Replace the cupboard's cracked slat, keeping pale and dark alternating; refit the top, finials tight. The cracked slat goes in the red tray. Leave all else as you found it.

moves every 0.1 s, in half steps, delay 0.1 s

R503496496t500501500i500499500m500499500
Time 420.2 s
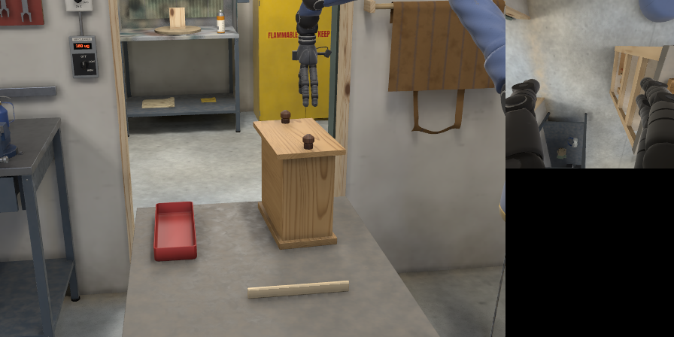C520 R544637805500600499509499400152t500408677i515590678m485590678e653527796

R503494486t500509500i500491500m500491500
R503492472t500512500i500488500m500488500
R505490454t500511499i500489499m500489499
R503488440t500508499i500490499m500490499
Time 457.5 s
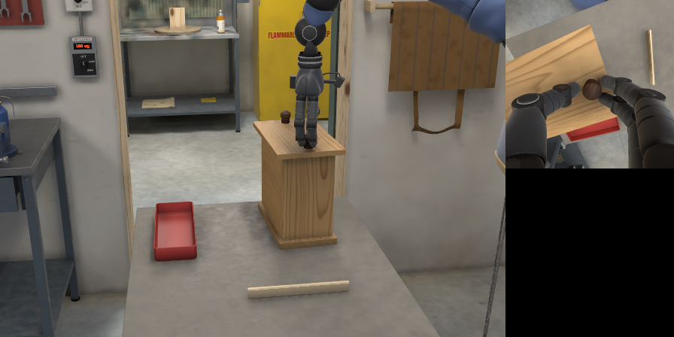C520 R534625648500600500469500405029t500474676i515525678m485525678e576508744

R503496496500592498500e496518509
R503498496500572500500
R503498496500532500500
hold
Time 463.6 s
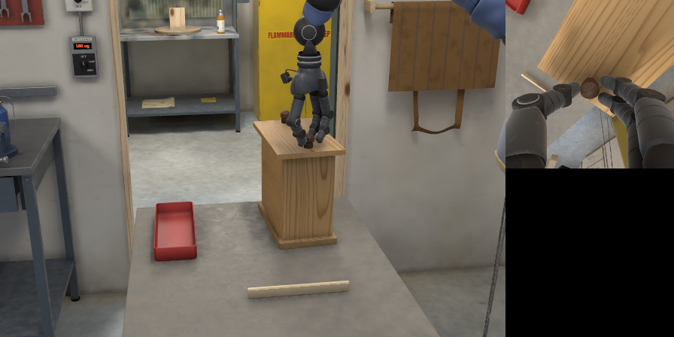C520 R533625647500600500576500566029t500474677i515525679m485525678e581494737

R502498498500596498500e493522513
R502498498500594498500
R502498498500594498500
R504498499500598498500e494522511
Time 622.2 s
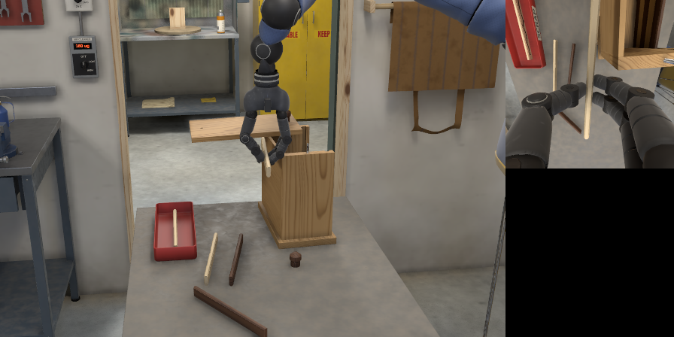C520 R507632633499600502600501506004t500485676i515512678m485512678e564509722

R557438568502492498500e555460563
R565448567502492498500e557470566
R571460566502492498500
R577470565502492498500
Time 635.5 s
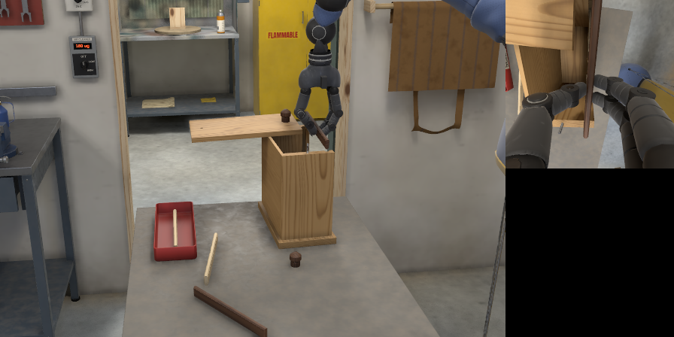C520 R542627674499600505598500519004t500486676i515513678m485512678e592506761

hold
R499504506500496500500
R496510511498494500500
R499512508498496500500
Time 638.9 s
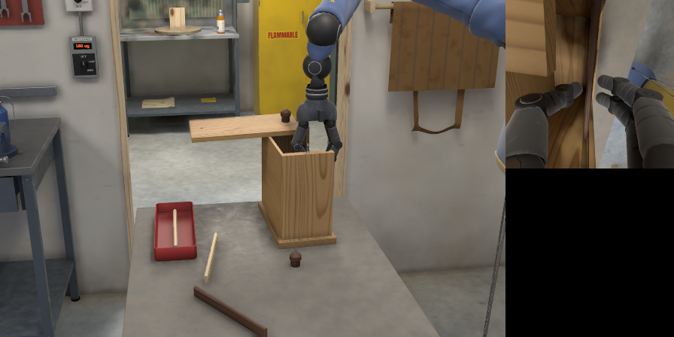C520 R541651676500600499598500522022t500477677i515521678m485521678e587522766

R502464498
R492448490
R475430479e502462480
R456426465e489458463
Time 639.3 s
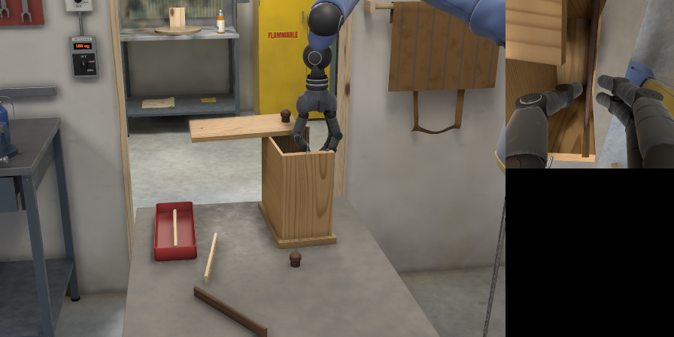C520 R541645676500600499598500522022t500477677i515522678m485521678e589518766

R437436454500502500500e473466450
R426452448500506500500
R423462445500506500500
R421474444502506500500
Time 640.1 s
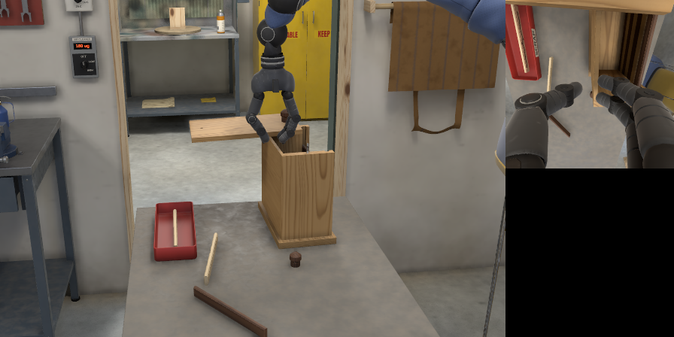C520 R509627654501600500599499514022t500477677i515522678m485521678e573508738

R439552444502508502500
R443562447500508502500
R448568450499508504500
R454574451501508504500
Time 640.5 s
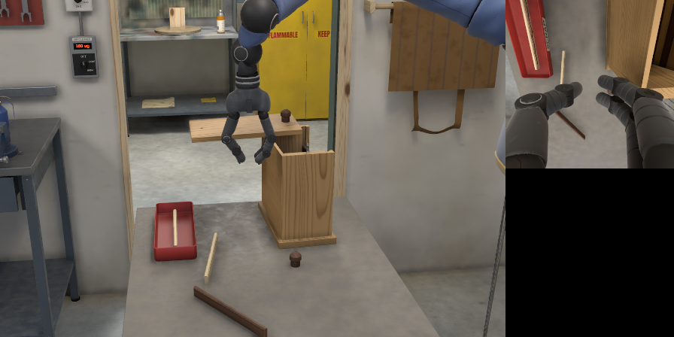C520 R495638641501600500600499508022t500477677i515522678m485521678e561516723

R458576451502508502500e458558439
R460580452500508502500e461560438
R460582454500508502500
R461582456501508504500
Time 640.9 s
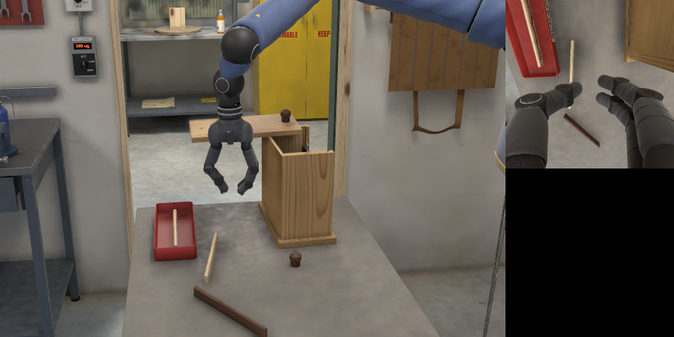C520 R484655630501600500600499502022t500477677i515522678m485521678e551528708

R463582457501506504500
R467582457500504502500
R469578460
R475566469
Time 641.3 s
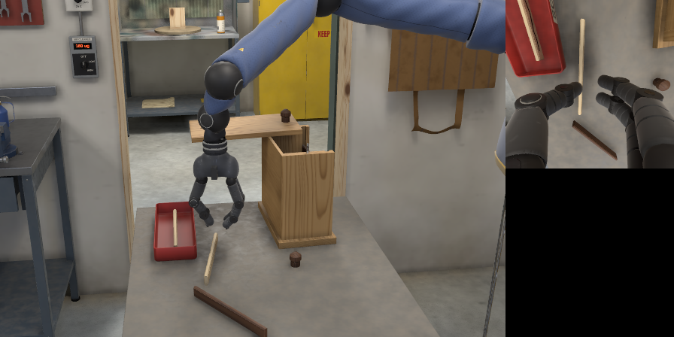C520 R475673620501600500600499497022t500477677i515522678m485521678e545543695

R486550477
R494526489
R499510496
hold
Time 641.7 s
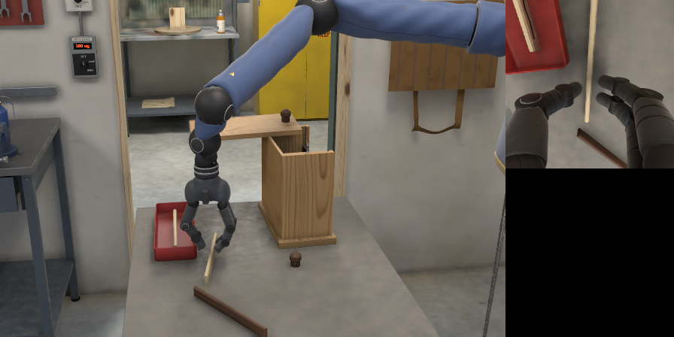C520 R471684615501600500600499497022t500477677i515522678m485521678e542552687

R502498498502502502500
hold
R503498496500500500500
R502504498
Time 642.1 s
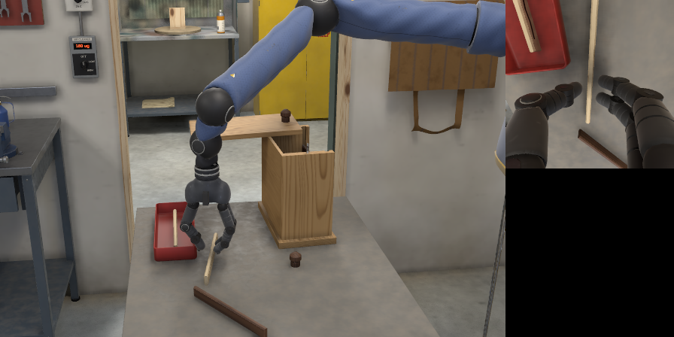C520 R471685615500600501600500496022t500477677i515522678m485521678e542552687

R502516498e498514489
R500526498
R501530496
R501528496
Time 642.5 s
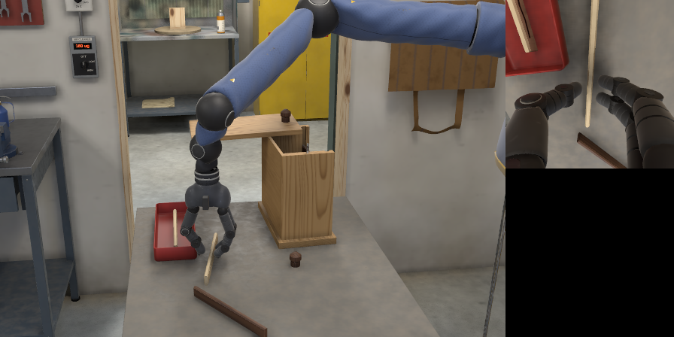C520 R471688615500600500600500496022t500477677i515522678m485521678e542554686

R502524498
R502514500
R502506498
hold
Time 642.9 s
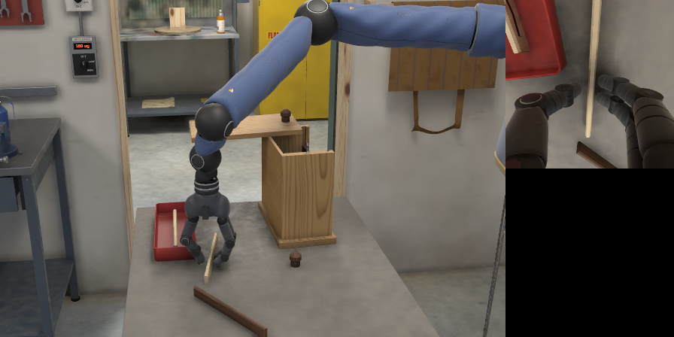C520 R471694615500600500600500496022t500477677i515522678m485521678e542558685

hold
hold
Rt500505500i500496500m500496500
hold
Rt500505500i500496500m500496500
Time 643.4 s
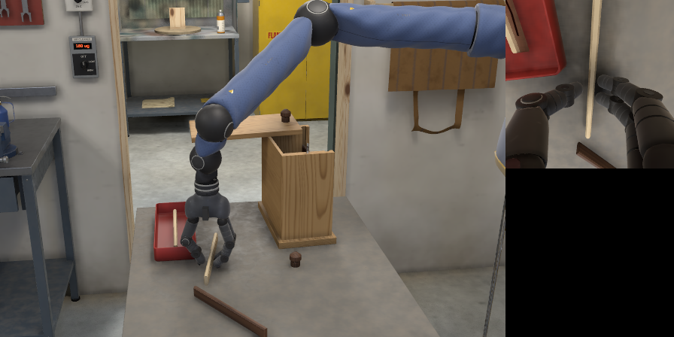C520 R471694615500600500600500496020t500478677i515521678m485521678e542559685

Rt500505500i500495500m500496500
Rt500505500m500496500
Rt500505500i500495500m500496500
Rt500501500i500495500m500499500
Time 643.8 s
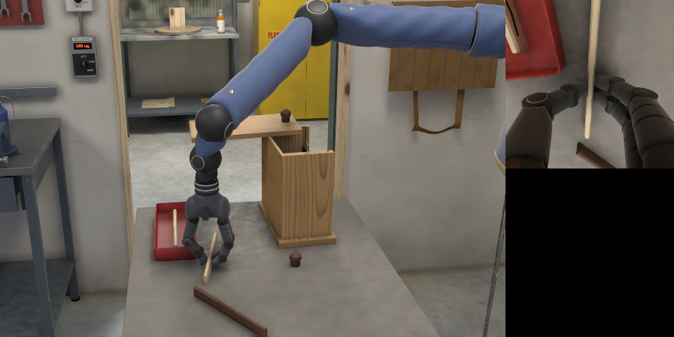C520 R471694615500600500600500496008t500485677i515515678m485516678e542559685

Rt500505498i500496499m500497499
Rt500510495i500493497m500492497
Rt500515493i500490495m500489495
R502490498
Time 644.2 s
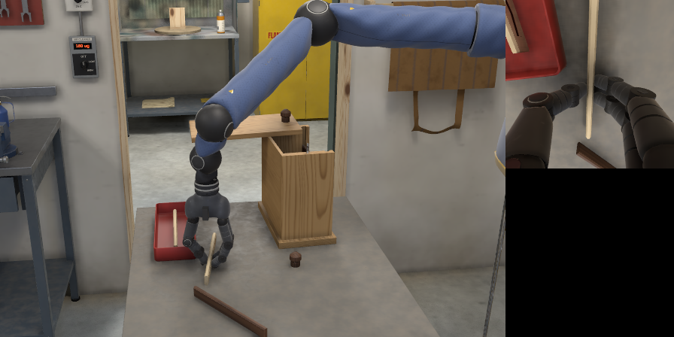C520 R471694615500600500600500496005t500486676i515514678m485515678e542559685

R502480498t500514494i500489496m500489496
R510462502i500489496
R521440510
R529422518
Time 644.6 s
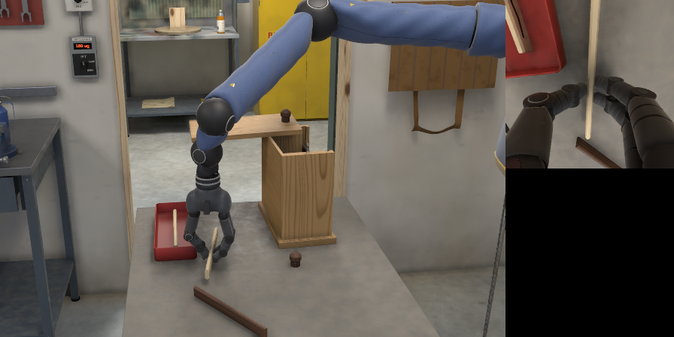C520 R472689615500600500600500496004t500487676i515514678m485514678e542556686

R539414522e514440543
R544410525500496498500e518434544
R546406527500494498500
R546410525502494498500
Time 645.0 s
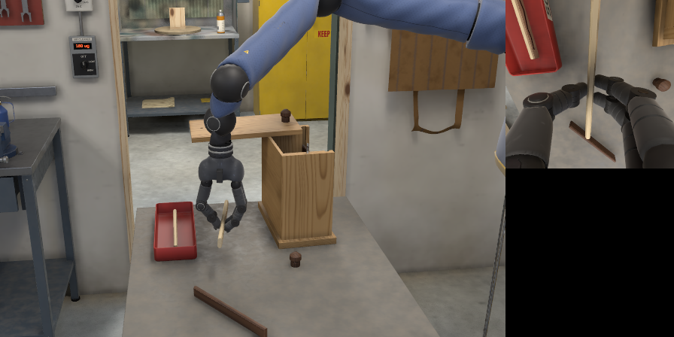C520 R480670621499600500600501498004t500487676i515514678m485514678e546541698

R546410527502494498500
R549410530502494498500
R551412530502494498500e531440542
R553416532502492498500e533442541
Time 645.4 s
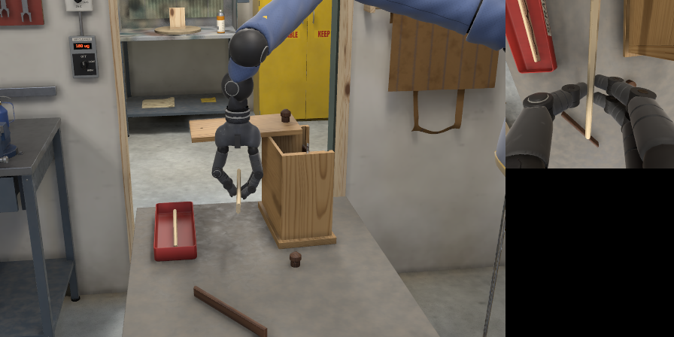C520 R490651628498600501600502503004t500487676i515514678m485514678e552527710

R555416535501492496500e535446543
R556418537501494496500e538448546
R558422537502494498500
R562428540502492498500
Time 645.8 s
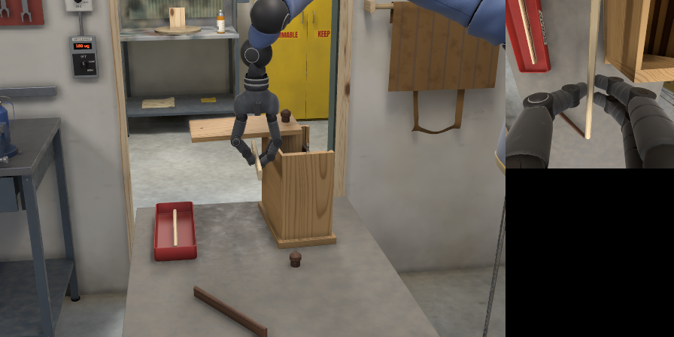C520 R502633637499600502600501508004t500487676i515514678m485514678e561513721

R565430545502492498500
R570438550502492498500
R572446552503492496500
R573456556503494496500e560454550
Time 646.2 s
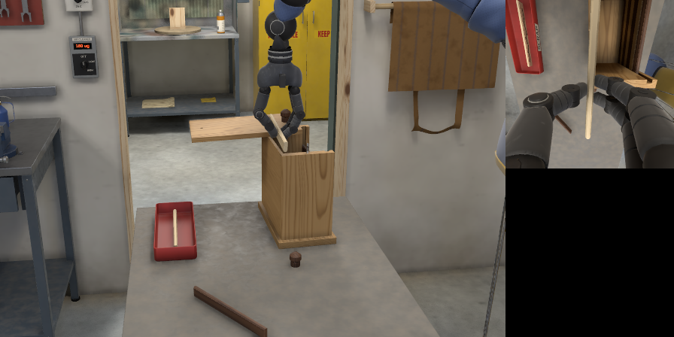C520 R516619648498600503599502514004t500487676i515514678m485514678e573504734

R574466559502494498500e570444550
R578480563502494498500e566468559
R575500567500494498500e556500570
R563526565
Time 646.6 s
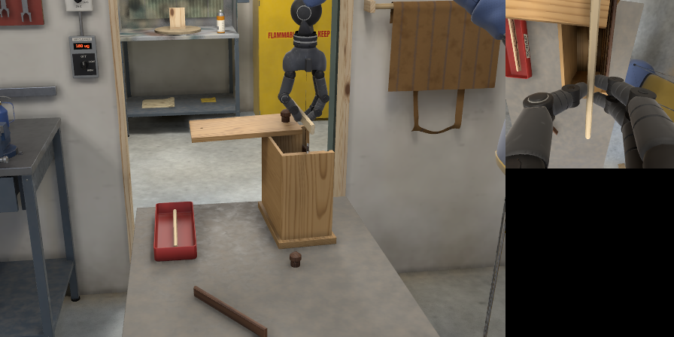C520 R533614663498600505598501519004t500487676i515514678m485514678e587494747

R547548556
R531556538503500496500
R515546515
R506530499
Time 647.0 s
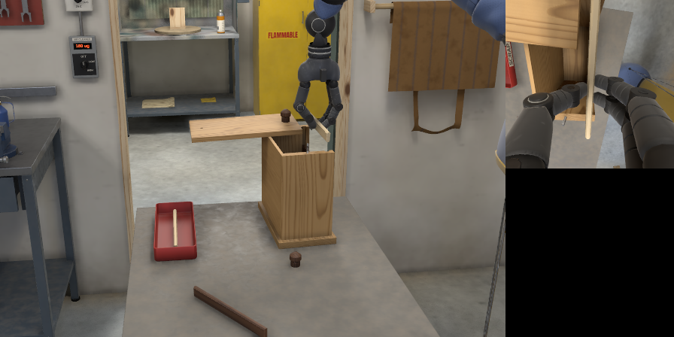C520 R541624674499600505598500520004t500487676i515514678m485514678e594500759

R503510496
hold
hold
hold
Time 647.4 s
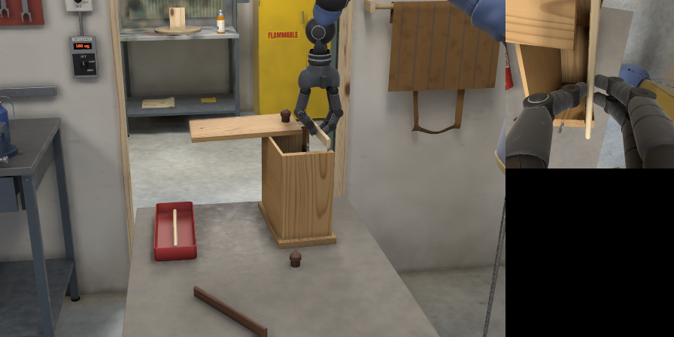C520 R542627674499600505598500520004t500487676i515514678m485514678e592503759

R499502506502502502500e504500503
R498508510
R499510506502500500500
R500512500
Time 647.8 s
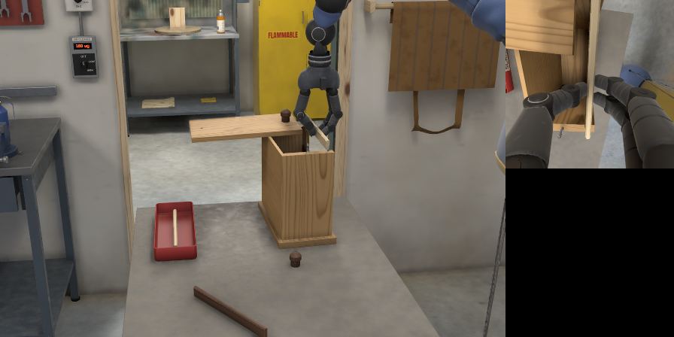C520 R541629676499600506598500519004t500487676i515514678m485514678e593503760

R503510494
R503506493
R503506494498500500500
R503508496496500499500
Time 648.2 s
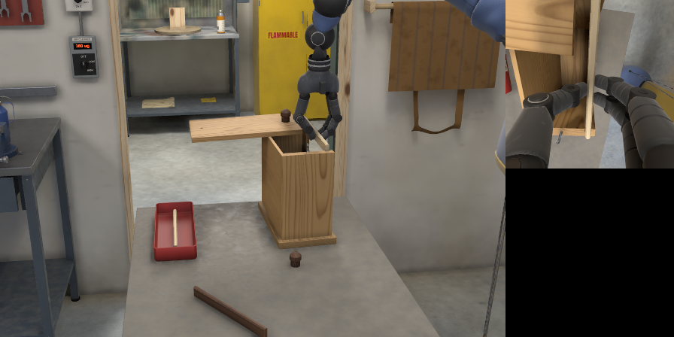C520 R541631675499600506598500519004t500487676i515514678m485514678e591504759

R502512500494500499500t500513495i500488495
R502516500494500501500
R502524500496500501500
R502530498498500500500
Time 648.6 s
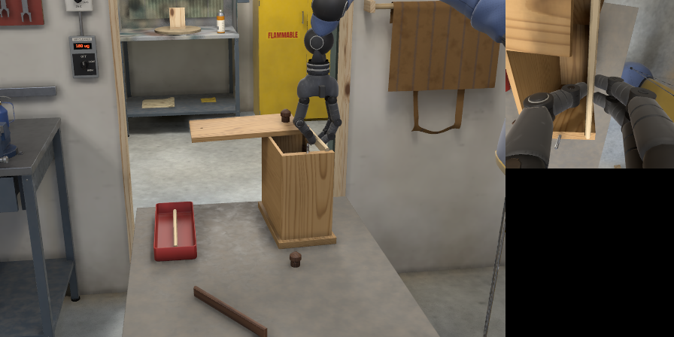C520 R541635676499600502598501519004t500487676i515514678m485514678e592508762

R503534496e488520500
R503532496
R502524498
R502516498
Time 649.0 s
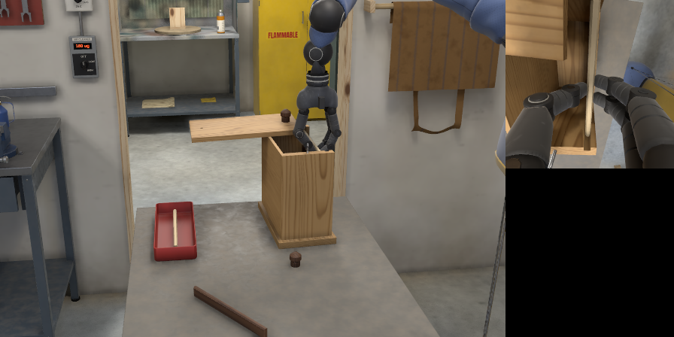C520 R541643676500600501598500519004t500487676i515513678m485514678e589512762

R502506498
R503500496
R503498496
hold
Rt500510496i500491497m500492497
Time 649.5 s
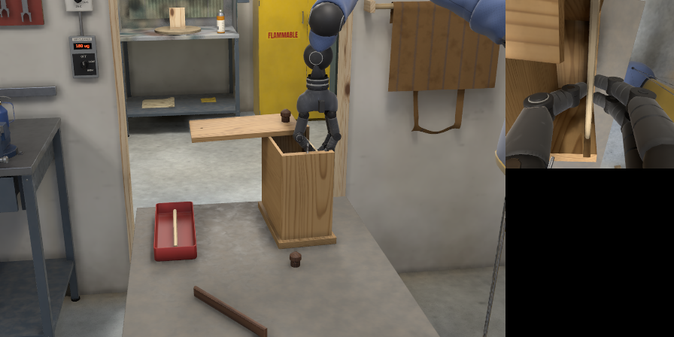C520 R541644676499600501598500519004t500487677i515513678m485514678e589513763

Rt500503499i500497499m500497499
Rt500499500i500501500m500501500
Rt500498500i500502500m500502500
Rt500497500i500503500m500503500
Rt500496500i500504500m500504500
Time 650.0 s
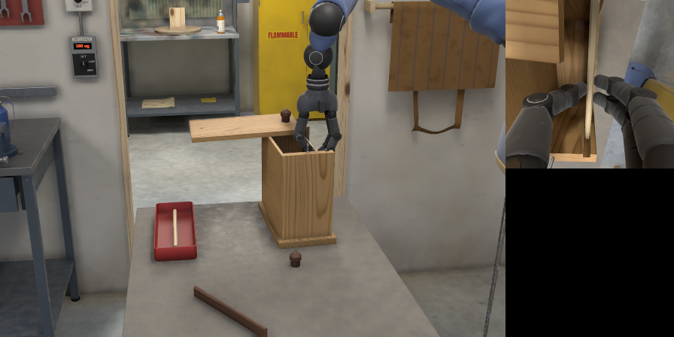C520 R541644676499600501598500519008t500484677i515515678m485515678e589513763

Rt500493500i500506500m500506500
Rm500504500
hold
Ri500501500
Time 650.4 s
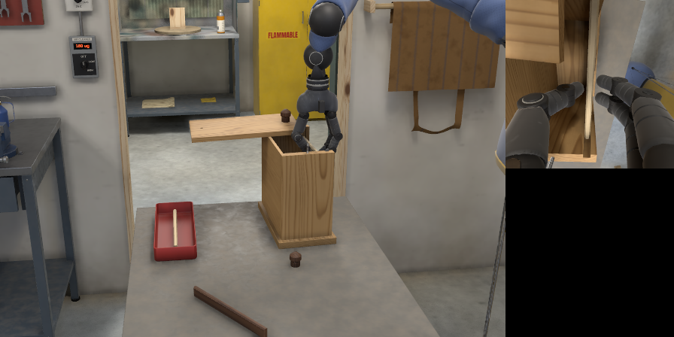C520 R541644676499600501598500519020t500478677i515521678m485521678e589513763

hold
R502486498
R503476496
R503466496
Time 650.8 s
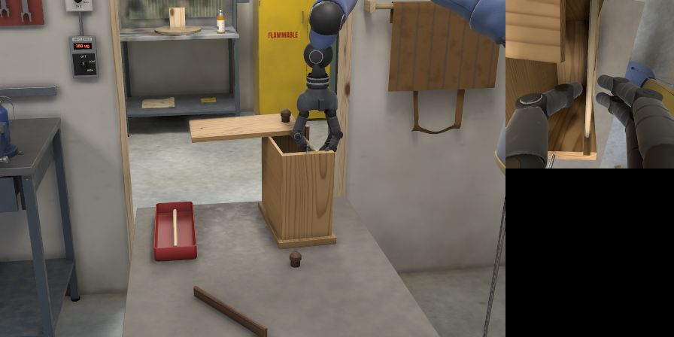C520 R541644676499600501598500519022t500477677i515521678m485521678e589513763

R501460492
R493450472e499472482
R483442448e485464461
R475438426500498500500e474462444
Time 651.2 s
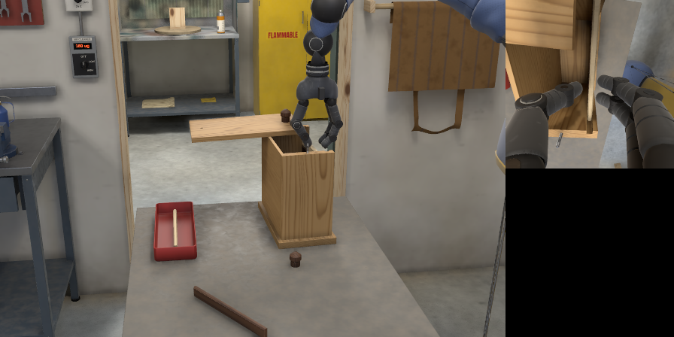C520 R540634672499600501598501519022t500477677i515521678m485521678e590508761

R472440413500494500500
R468448409500492500500
R465460406500490500500
R464480402500488500500e453486416
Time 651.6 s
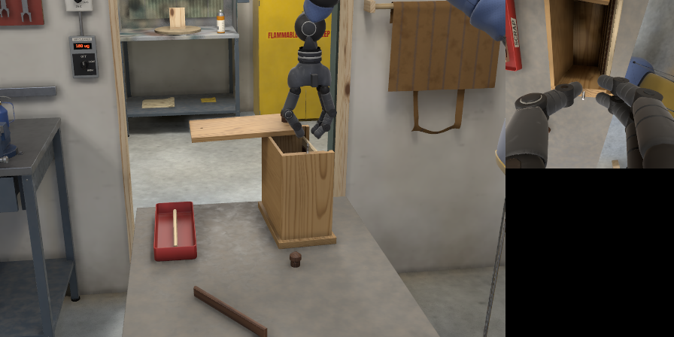C520 R533622653499600502597500524022t500477677i515521678m485521678e583500746

R462498401500486500500e450496411
R461518403498484502500e446514417
R462536407498486502500e446526421
R463550414500486502500e446536421
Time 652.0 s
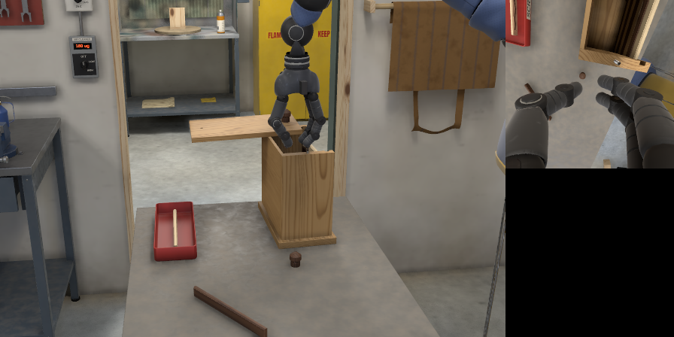C520 R524624632500600501594500534022t500477677i515521678m485521678e572498726

R465558418500484502500e448542421
R464562420498484502500e451544424
R464564422498484502500
R464564422498484502500
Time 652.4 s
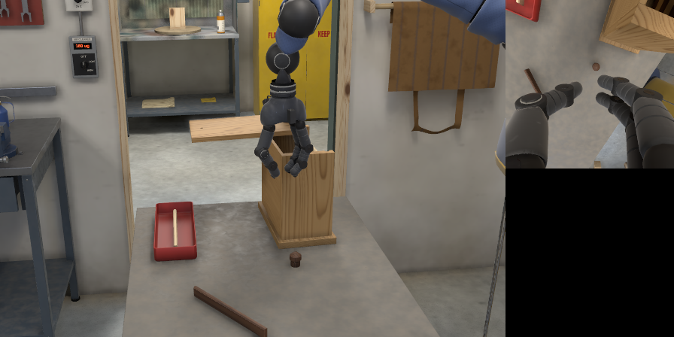C520 R516637613501600501589499545022t500477677i515521678m485521678e560505707

R466564422500484502500
R466564422499486504500
R466562420499486504500
R464560420500486502500e476548412
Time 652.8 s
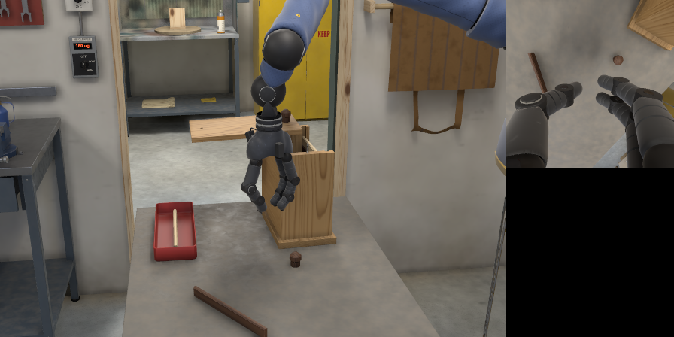C520 R508651596500600501583499555022t500477677i515521678m485521678e552516688

R464560420498486502500
R464562420498486502500
R464560422499486504500
R462560420499488504500
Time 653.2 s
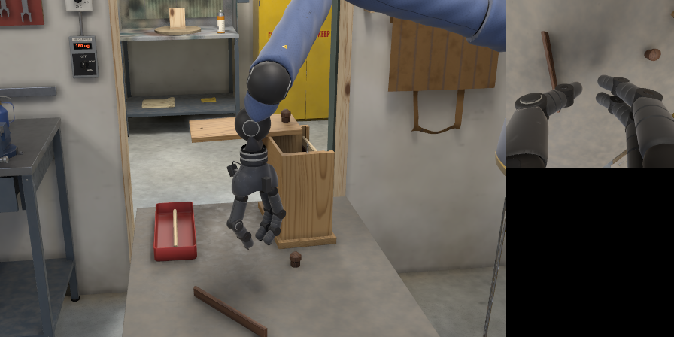C520 R500665578501600500577499564022t500477677i515521678m485521678e547527668

R464560420499490504500
R465558424500494502500e495586418
R469556429e496602426
R477546449499500504500e497588449
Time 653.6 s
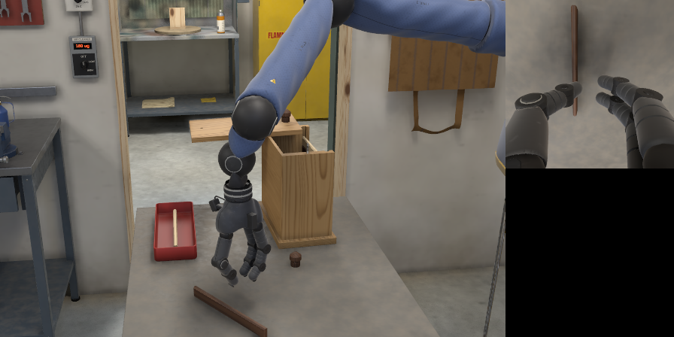C520 R492678560501600500573499569022t500477677i515521678m485521678e545542647

R484532468e500560467
R494516489
R500502498500500502500
hold
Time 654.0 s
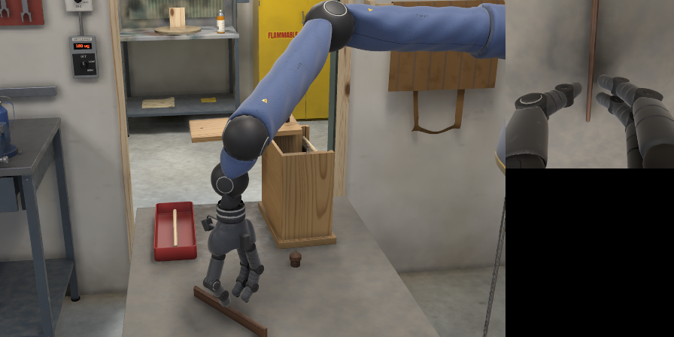C520 R489685553500600500573500569022t500477677i515521678m485521678e545555639

hold
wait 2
R502498502
hold
hold
